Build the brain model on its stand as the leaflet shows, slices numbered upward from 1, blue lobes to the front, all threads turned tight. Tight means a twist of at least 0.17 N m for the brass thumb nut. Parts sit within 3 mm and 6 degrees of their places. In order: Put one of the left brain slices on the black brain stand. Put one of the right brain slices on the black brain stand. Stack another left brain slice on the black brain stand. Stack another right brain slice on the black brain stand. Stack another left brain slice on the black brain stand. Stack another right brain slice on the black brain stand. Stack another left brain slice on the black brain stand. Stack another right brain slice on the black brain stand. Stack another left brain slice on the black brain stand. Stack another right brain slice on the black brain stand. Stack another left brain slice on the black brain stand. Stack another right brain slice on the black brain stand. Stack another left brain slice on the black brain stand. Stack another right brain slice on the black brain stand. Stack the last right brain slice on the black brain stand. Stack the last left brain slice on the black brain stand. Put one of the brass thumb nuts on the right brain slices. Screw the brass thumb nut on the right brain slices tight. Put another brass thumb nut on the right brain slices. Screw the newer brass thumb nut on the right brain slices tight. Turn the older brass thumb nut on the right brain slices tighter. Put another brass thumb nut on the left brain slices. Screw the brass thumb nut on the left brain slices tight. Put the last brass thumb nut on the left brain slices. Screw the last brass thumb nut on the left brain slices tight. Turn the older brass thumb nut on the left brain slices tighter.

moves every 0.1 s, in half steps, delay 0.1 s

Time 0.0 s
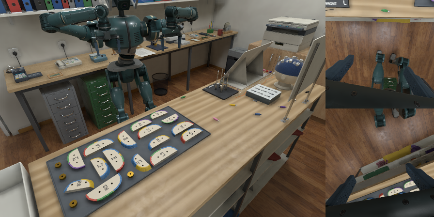C533 R422579520501600500590499543110e348538523 L513586557500600500410500456110e552543621

hold
B502500503
B506500511
B512500522
B518500534
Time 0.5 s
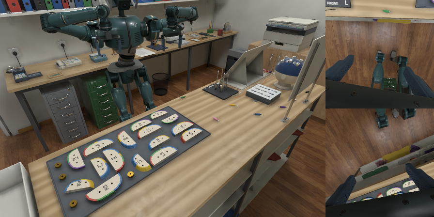C533 R425579518501600500589499545110e350538520 L515586558500600500411500454110e553543621

B523501544
B528501552
B532501559
B535502566
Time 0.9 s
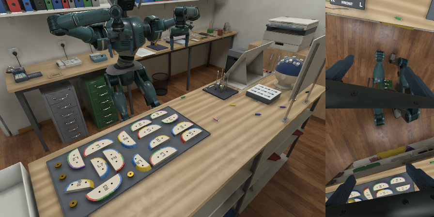C533 R445579510501600500582499558110e368538503 L529586562500600500419500442110e557543630

B537503571
B539503575
B541502577
B541502576
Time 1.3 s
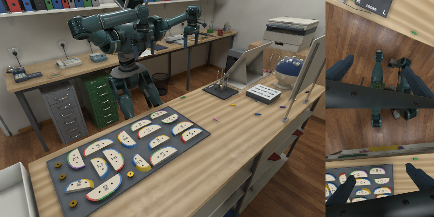C533 R480579503500600500567500575110e405538480 L550586573500600500434500425110e561543644

B539502574
B537502571
B535502566
B532502560
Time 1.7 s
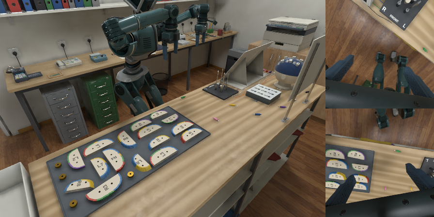C533 R515579504500600500548500588110e448538465 L567586587500600500452500412110e562543660

B528501552
B523501544
B517501534
B512500523
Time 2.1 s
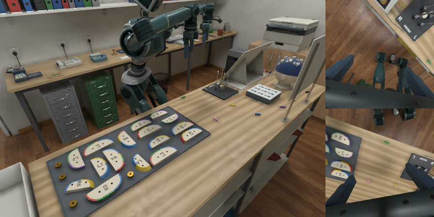C533 R538579509500600500534500594110e481538460 L577586600500600500466500406110e561543672

B506500512
hold
hold
hold
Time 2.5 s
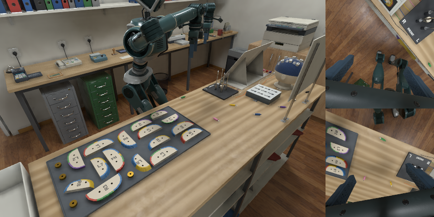C533 R543579511500600500531500595110e490538460 L579586603500600500469500405110e560543675

hold
hold
hold
hold
R500508500e500508500 L500508500e500508500
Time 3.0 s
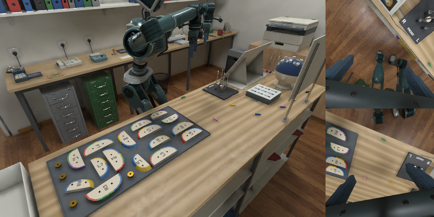C533 R542579511500600500531499595110e489538460 L579586603500600500469500405110e560543675

R500520500e500520500 L500520500e500520500
R500524500e500524500 L500524500e500524500
R500514500e500516500 L500514500e500516500
hold
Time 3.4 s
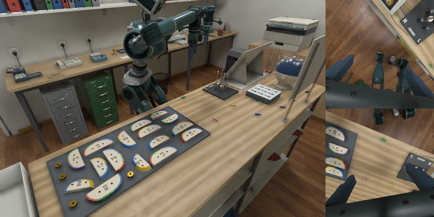C533 R542583511500600500531500595110e489542460 L579590603500600500469500405110e560546675

R500500500 L500500500
hold
hold
R494512490502512504460 L501500524500496500500
R485526478502526508460 L503500550500492500500
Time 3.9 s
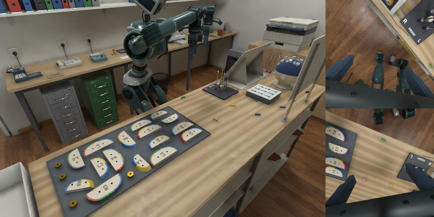C533 R542583511500600500531499595110e489542460 L579590603500600500469500405110e560547675

R479538467504540512460 L506500572500488500500
R475548457508550514460 L508500590500484500500
R469558451512558516465 L509500596500484500500
R467562447514564516500e437542474 L506500592500486500500
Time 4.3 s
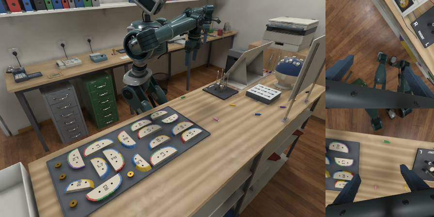C533 R538591504493600506557499582082e484548455 L580590618500600499478500402110e553552687

R464564443514566514500 L504500574502488500500
R464564443516568512500 L503500552502490500500
R464566443520568509500 L503500526
R466564443520566507500
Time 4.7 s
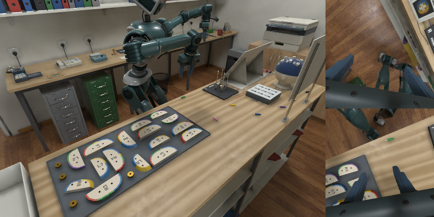C533 R530606492489597523590499544056e467559450 L581590634501600499487500401110e544558696

R466564443520566503500
R466564443522568501500
R464564443522568499500
R466564443520566495500
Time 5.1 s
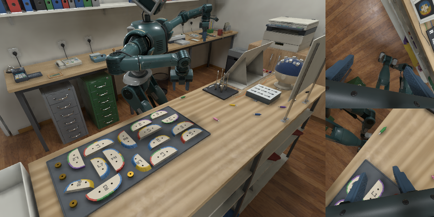C533 R523620479503591542600500492056e446571451 L582590635501600500488500401110e544558697

R467564445518566492500e409540538
R467564445518566490500e413540544
R471558449516560490500e425532544 Le498492500
R473554457512552490500
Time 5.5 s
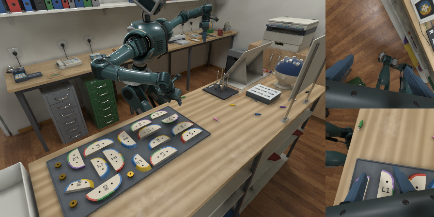C533 R515635466532583547583500444056e426580459 L582590635501600500488500401110e544558697

R481548468508536492500
R488540482504522494500
R496522492502510498500
hold
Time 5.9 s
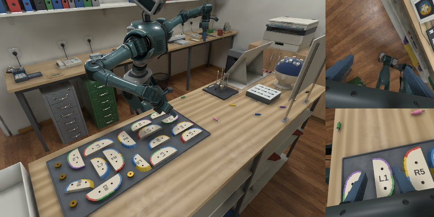C533 R511645459550577540563500422056e417584465 L582590635501600500488500401110e543557697

hold
hold
R500516496
R502530494
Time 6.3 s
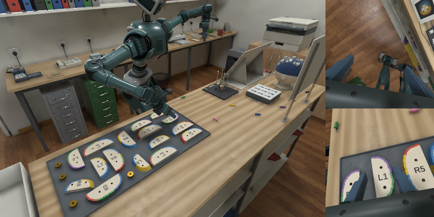C533 R511647459550577540562500422056e417584465 L582590635501600500488500401110e543557697

R502532496
R500526498
R498516500
hold
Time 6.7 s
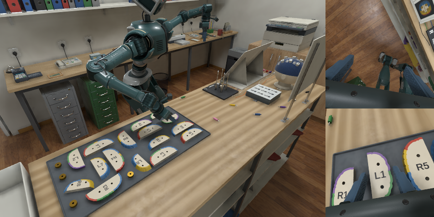C533 R511653458550577540562500422056e419583464 L582590635501600500488500401110e543557697

R500500500
hold
R500500500500500500460
R500500500500500500460
R500500500500500500460
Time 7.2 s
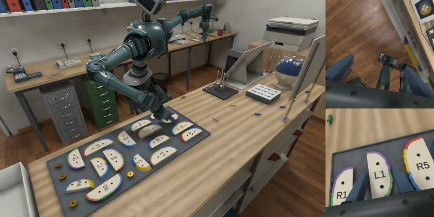C533 R511653458550577540562500422049e419583464 L582590635501600500488500401110e543557697

R500500500500500500490
R500496500500502500490
R502478500500502500490
R510460504500504498500
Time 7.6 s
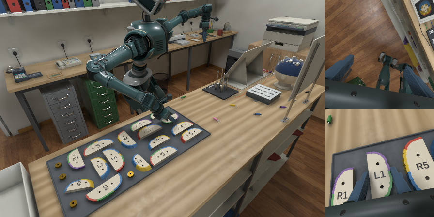C533 R511652458551577540561500421047e419583464 L582590635501600500488500401110e543557697

R538454515500514500500
R571456524500526500500
R593456534500534500500
R601454539500538498500e549482469
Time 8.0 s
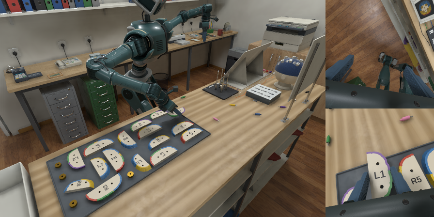C533 R522643461555577532550500413047e420581462 L582590635501600500488500401110e543557697

R595456544500540498500
R589458544500538498500
R581462544500536500500
R577462546502536500500
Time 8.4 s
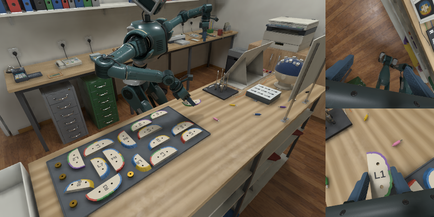C533 R543633471562577514523499403047e433576455 L582590635501600500488500401110e543557697

R573462550502538500500
R574460558500540500500
R574454566500544500500
R566454578500546500500e654452508
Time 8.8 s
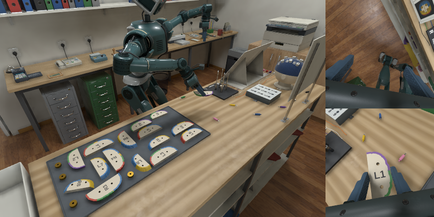C533 R559625483564577495494499400047e456570449 L582590635501600500488500401110e543557697

R556454587500546498500e661446530
R548452593500544498500
R541456599502544500500
R541464599500546500500
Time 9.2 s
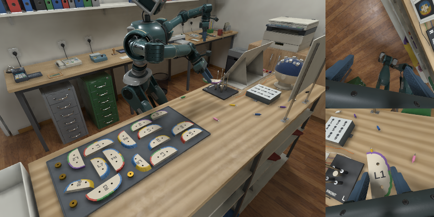C533 R572614502559576474461499408047e491560455 L582590635501600500488500401110e543557697

R545470597500548500500e637468612
R544482589500544500500e611478613
R542494577500540500500
R534504557500532500500
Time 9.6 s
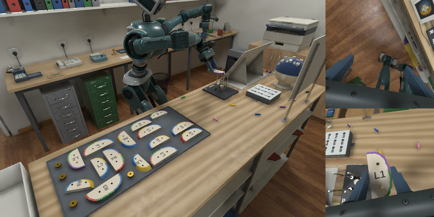C533 R581608523546577455431499427047e521553478 L582590635501600500488500401110e543557697

R525506537500522498500
R514504518500512498500
hold
R500500500
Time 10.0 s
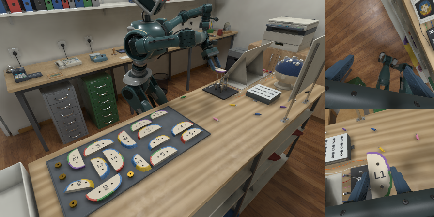C533 R586609530539576449421499439047e531555492 L582590635501600500488500401110e543557697

hold
R502500502
R512502510
R523506521
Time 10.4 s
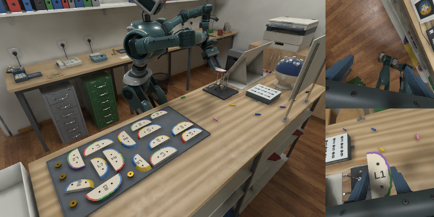C533 R586609530539576449421500438047e531555492 L582590635501600500488500401110e543557697

R533510531
R539512537
R533512531
R525508523
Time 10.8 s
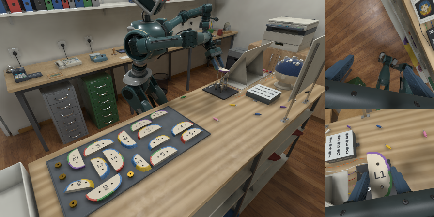C533 R594612537539576449421499439047e535557500 L582590635501600500488500401110e543557697

R514504514
R504500504
hold
hold
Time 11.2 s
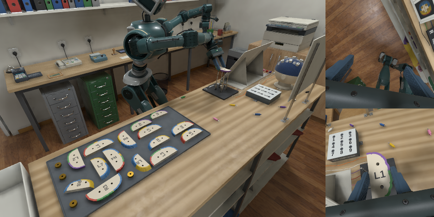C533 R596612539539576449421499438046e536558504 L582590635501600500488500401110e543557697

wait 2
R500502498502502498500
R502504496504502492500
R504506496504502490500
R502510498
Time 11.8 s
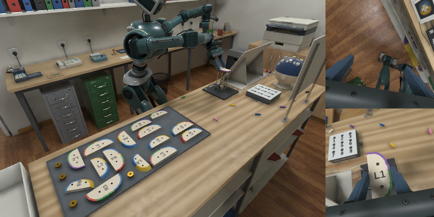C533 R597613539541576450421503439046e536559503 L582590635501600500488500401110e543557697

R500512498500500498500
R500512500
R500510500
R500510500
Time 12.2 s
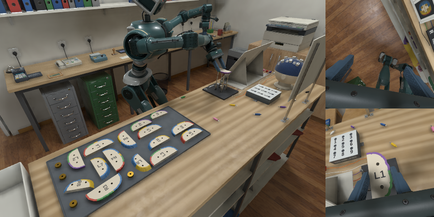C533 R597615538543575450421505439046e536560502 L582590635501600500488500401110e543557697

R500510500
R500512500
R500510500
hold
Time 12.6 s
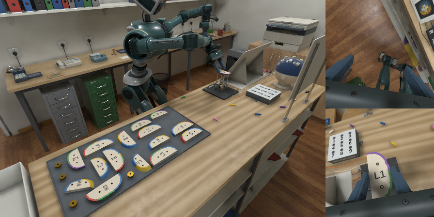C533 R597618538543575450421505439046e536561503 L582590635501600500488500401110e543557697

hold
hold
R500520500
R500546500
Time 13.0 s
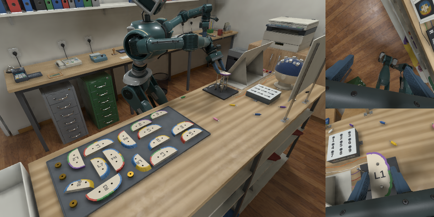C533 R597619538543575450421505439046e536562503 L582590635501600500488500401110e543557697

R500566502
R498572502
R498568500
R500558500e504526510
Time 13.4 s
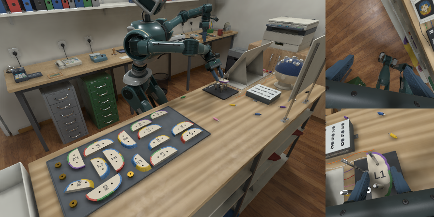C533 R597633538543575450421505440046e537569504 L582590635501600500488500401110e543557697

R500542500
R498524502
R498510502
R500504500
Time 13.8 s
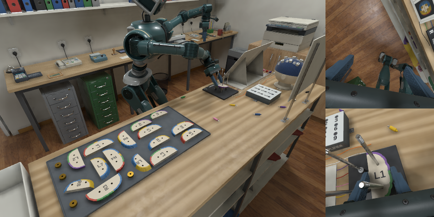C533 R597641538543575450421505439046e538573506 L582590635501600500488500401110e543557697

hold
hold
R498500500500500500510
hold
hold
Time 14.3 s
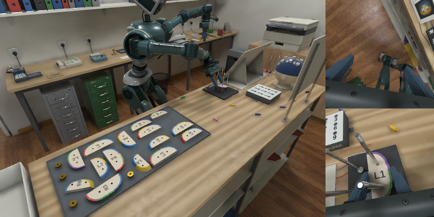C533 R597642538543575450421505439049e538574506 L582590635501600500488500401110e543557697

hold
R502496500
R502476500
R500452500
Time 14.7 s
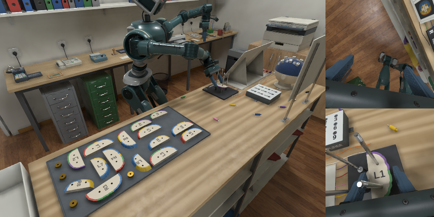C533 R597641538543575450421505439056e538574505 L582590635501600500488500401110e543557697

R500428500
R500412498
R500404498
R494408494
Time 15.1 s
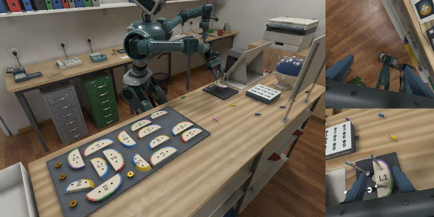C533 R597626538543575450421505439056e537566503 L582590635501600500488500401110e543557697

R463438467
R432470436500494500500
R428498412500482502500e439480392
R435518398498470502500e419492380
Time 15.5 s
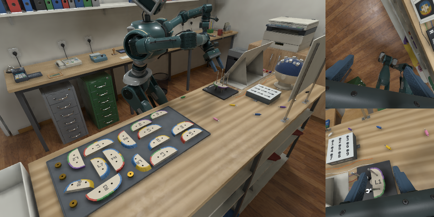C533 R589612531544575451422505438056e531557492 L582590635500600500488500401110e543557697

R447532393498460502500e397508373
R453536393500452502500e373518377
R449538397500450502500e351526388
R439538404500448502500e332534408
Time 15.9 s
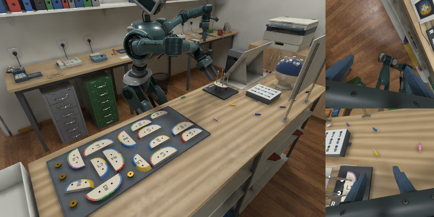C533 R577618508556575465444504417056e508558465 L582590635500600500488500401110e543557697

R428538412498448502500e318538431
R420536420498450502500
R414532434498454502500
R413528446500458500500
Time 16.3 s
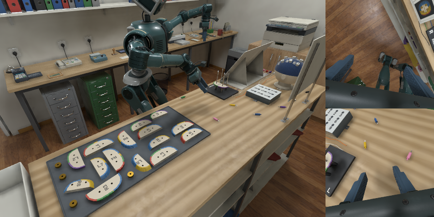C533 R561626488564576489480502402056e469566449 L582590635501600500488500401110e543557697

R411526456500462500500
R403526465498464500500e363530540
R397526471496464500500e375504549
R389526475496466500500e386496561
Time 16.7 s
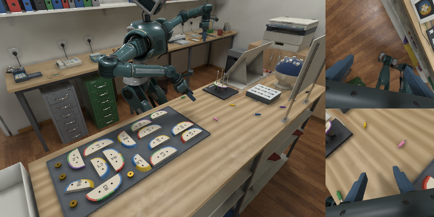C533 R540633478565576508510502401056e434576455 L582590635501600500488500401110e543557697

R387524479498466502500e394498567
R383524481498466502500e406500572
R384526483498466500500e420504574
R392524487498466500500e438512568
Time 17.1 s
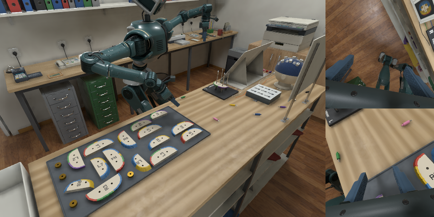C533 R515638474560576523534501406056e410575470 L582590635501600500488500401110e543557697

R406524488500470502500e459514551
R430530492500478502500e477514533
R456530495500486502500
R480518497
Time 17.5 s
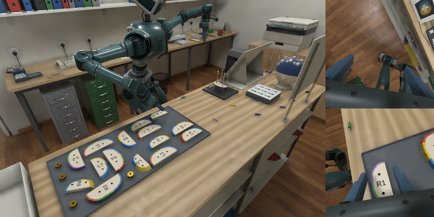C533 R494643471555576534553500415056e400577482 L582590635501600500488500401110e543558697

R494506500
R500502502500498500500
hold
hold
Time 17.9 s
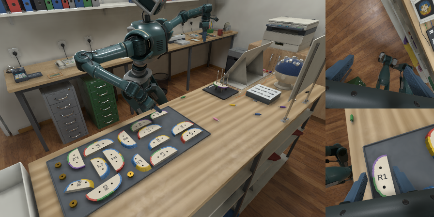C533 R492646471554576536556500417056e399578483 L582590635501600500488500401110e543558697

R514510484494500498500
R523522471490500494500
R521526475492500494500
R514522484
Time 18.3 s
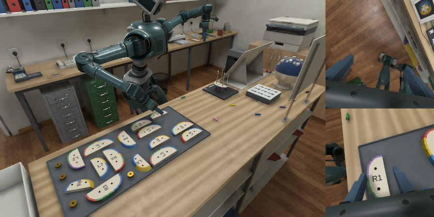C533 R494648468555577533556496417056e401579480 L582590635501600500488500401110e543558697

R506514492498500498500
R504508496
R504504494
R506502492
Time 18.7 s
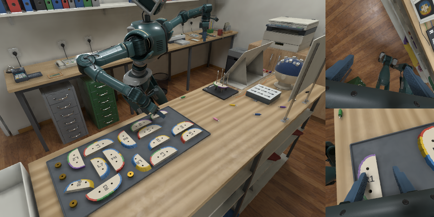C533 R496652466557576532556493417057e403580478 L582590635501600500488500401110e543558697

R506502490
R506498490
R498490498500500502500
R490482510504500504500
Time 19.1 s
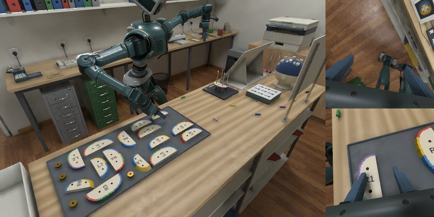C533 R498651464556576532556493417056e404581477 L582590635501600500488500401110e543558697

R479484523508500506500
R475488527508500506500e485498520
R482494518e488500516
hold
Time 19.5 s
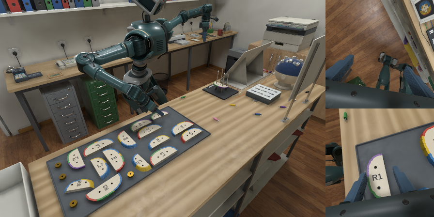C533 R494648468553577535556499417056e402579480 L582590635501600500488500401110e543557697

hold
hold
R500512502
R498524504
